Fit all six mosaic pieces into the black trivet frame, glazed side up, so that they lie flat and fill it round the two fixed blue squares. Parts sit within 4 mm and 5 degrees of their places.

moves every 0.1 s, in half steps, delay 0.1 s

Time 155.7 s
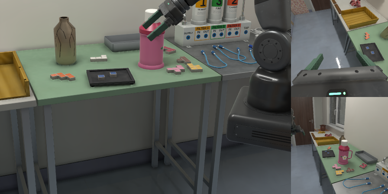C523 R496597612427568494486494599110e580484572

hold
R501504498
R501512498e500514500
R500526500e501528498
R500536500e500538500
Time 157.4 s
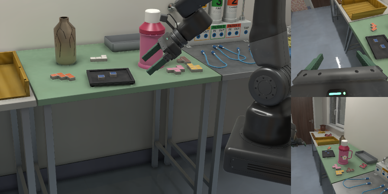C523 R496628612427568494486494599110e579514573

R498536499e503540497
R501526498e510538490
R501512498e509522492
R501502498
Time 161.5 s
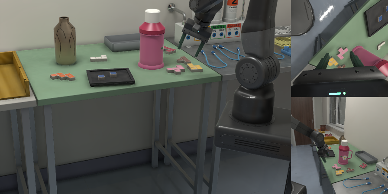C523 R541638690473593525406469515066e593520618

R569504536527454458500
R555504530519464464500
R536504519512478476500
R518502510506490489500
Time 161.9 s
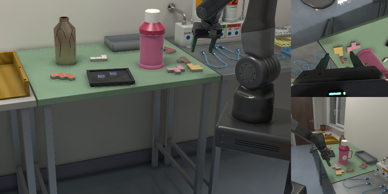C523 R556639698491593537402498480066e592520619

R506500502504496495500
hold
hold
hold
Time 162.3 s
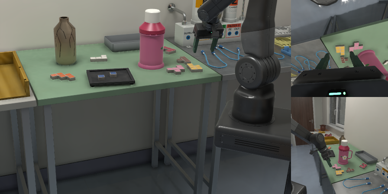C523 R556639698492592538402500478066e592520619

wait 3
R500504503
R499510507
R495522522
R491534536
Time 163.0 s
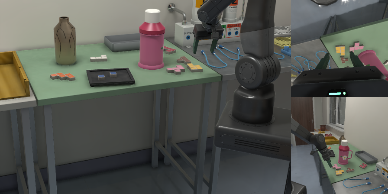C523 R556640700492592538402500478066e591520620

R488550549499502502500
R487558554
R488554549
R491544539
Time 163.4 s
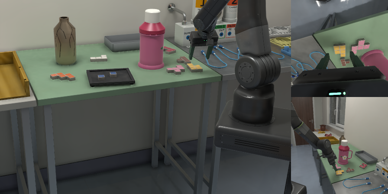C523 R554652711492592537402500479066e579523636

R495528525
R498514512
R500504503500502500500
hold
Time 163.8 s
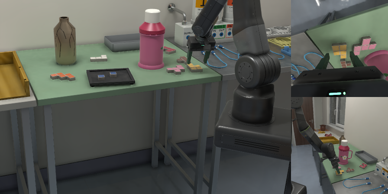C523 R552658716492592537402500479066e573527647

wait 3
R500498497
hold
R500498497
hold
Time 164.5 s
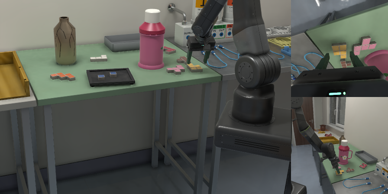C523 R552657716492592537402499480066e573527647

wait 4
R500502500
R499504502
R499508504
R498510506
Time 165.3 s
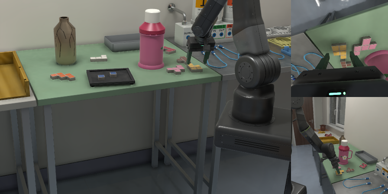C523 R552658716492592537402500480066e573527647

R498514506501498498500
R499518504
R500518503
R500514500
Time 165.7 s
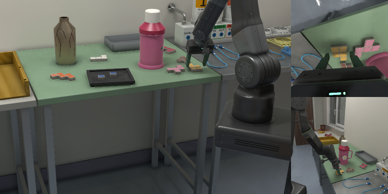C523 R552662718492592537402500479066e570529653

R500508497
R500504497
hold
R501500498
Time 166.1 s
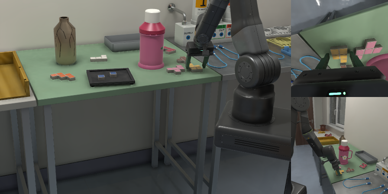C523 R552664718492592538402500479066e570530654

hold
R501500498500500500472
hold
hold
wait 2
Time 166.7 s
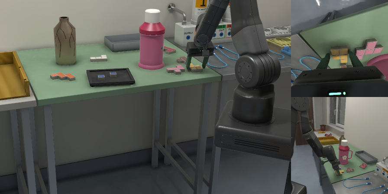C523 R552664718492592537402500479052e570530655

hold
hold
hold
R500490500
R500480500
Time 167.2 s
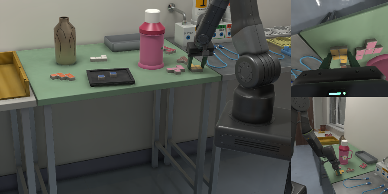C523 R552664718492592537402500479051e570530655

R500468497
R495458496
R485456487
R469458477
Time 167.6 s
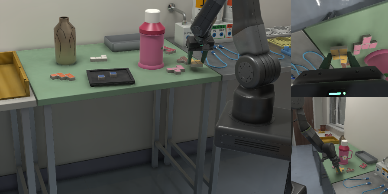C523 R551657717492592537402500479051e572527648

R450468466
R431478455
R418490448
R415496445
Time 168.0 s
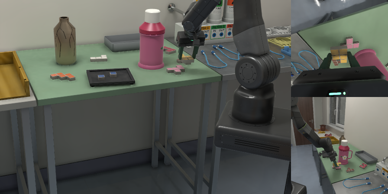C523 R539651709493592538402501479051e572525639

R413500448
R412500453
R411500454
R410498459
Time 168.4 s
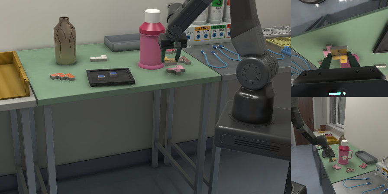C523 R519651698493592538402501479051e565526635

R409500463
R407500467
R406500472
R405498473
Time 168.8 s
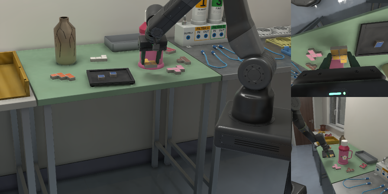C523 R498651690493592538402501479051e555529633

R404498478499498502500
R403498482
R402498486
R401500491
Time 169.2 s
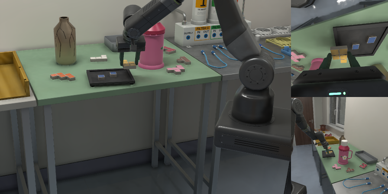C523 R476651686492593537402500479051e543534632

R401504494
R406508495
R417512493
R433514496502498501500
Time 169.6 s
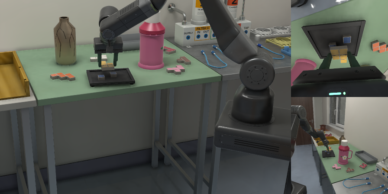C523 R454653684492593537402501479051e529543632

R459512500
R482508500
hold
hold
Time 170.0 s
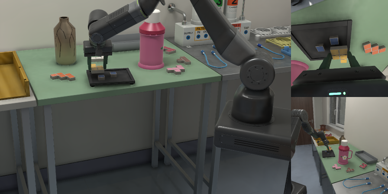C523 R446655684492592537403500478051e521550632

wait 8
R502500501
R502504501
R502506501
R502504501
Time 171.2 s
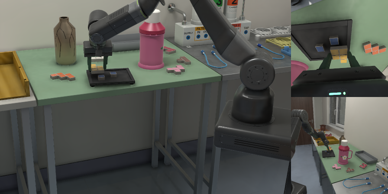C523 R446656684492592537403500478051e521550632

R503504500
R501504498
R501506498
R500506500
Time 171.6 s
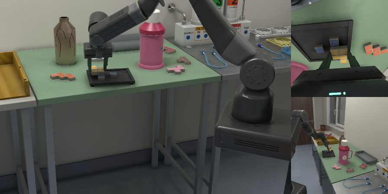C523 R446658684492592537403500478051e520551632

R502506501
R501506498
R501508498500502500500
R501508498
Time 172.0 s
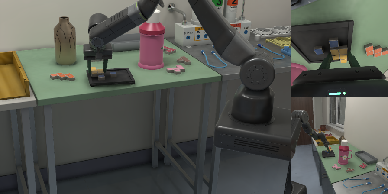C523 R446660684492592537403500478051e519552633

R503504500
hold
hold
hold
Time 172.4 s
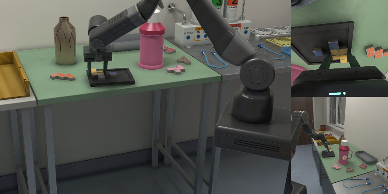C523 R446661684492592537402500479051e519552633

R500500500500500500510
R500500500500500500507
hold
R503498500
hold
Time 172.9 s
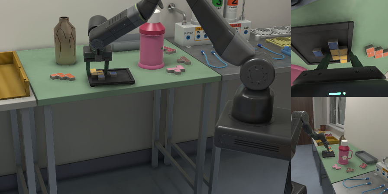C523 R446661684492592537402500479061e519553633

hold
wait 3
R501492498
R503484500500500500508
R507474501
